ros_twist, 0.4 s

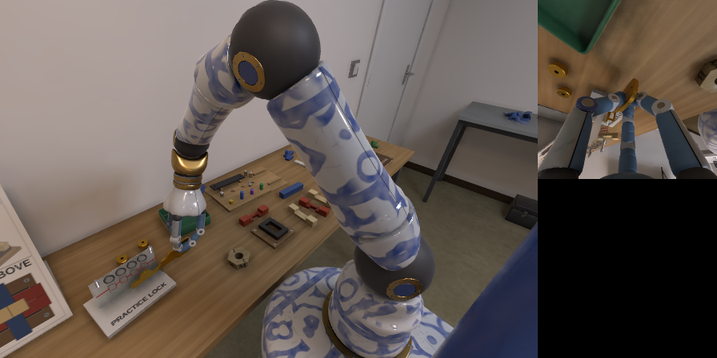R 435 190 50, -14 28 -95, -97 -22 8, 0, tips 0 -11 146, 5 4 145, -5 4 146. Base. Camera -22 335 529, 63 -56 -54, -64 -77 5

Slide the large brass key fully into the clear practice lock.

twist: {linear: {x: -0.016, y: 0.063, z: -0.005}, angular: {x: 0.02, y: 0.01, z: 0.00}}
gripper: {position: 0.037}
thumb: {thumb_x: 0.000, thumb_y: -0.001, thumb_z: 0.002}
index: {index_x: 0.000, index_y: 0.000, index_z: 0.000}
middle: {middle_x: 0.000, middle_y: 0.000, middle_z: 0.000}
cmd_vel: {linear: {x: 0.000, y: 0.000}, angular: {z: 0.000}}
